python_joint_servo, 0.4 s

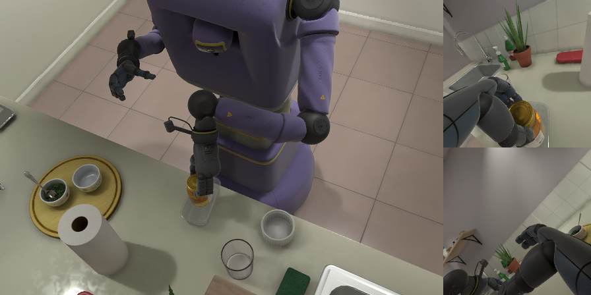R joints -2 11 -9 137 -125 33 -128, 424 -98 225, 24 97 9, 96 -25 13, 83, tips 17 -11 104, 26 92 107, 7 92 107. L joints 56 24 -47 109 14 -112 98, 563 173 130, 22 -21 -95, -64 -77 2, 43, tips 18 -9 106, 26 -67 106, 7 -67 106. Torso joints 312. Camera 932 566 1028, -45 -36 -82, -51 86 -10
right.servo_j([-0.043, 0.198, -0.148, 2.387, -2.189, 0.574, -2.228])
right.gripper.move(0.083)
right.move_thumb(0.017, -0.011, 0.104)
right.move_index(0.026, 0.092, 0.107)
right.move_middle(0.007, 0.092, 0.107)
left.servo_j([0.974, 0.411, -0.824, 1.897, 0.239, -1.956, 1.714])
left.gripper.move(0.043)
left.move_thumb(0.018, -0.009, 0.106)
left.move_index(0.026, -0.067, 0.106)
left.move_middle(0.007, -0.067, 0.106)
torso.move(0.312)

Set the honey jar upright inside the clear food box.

left.servo_j([0.915, 0.419, -0.845, 1.880, 0.198, -1.891, 1.734])
left.gripper.move(0.029)
left.move_thumb(0.021, -0.034, 0.101)
left.move_index(0.026, -0.050, 0.101)
left.move_middle(0.007, -0.057, 0.104)
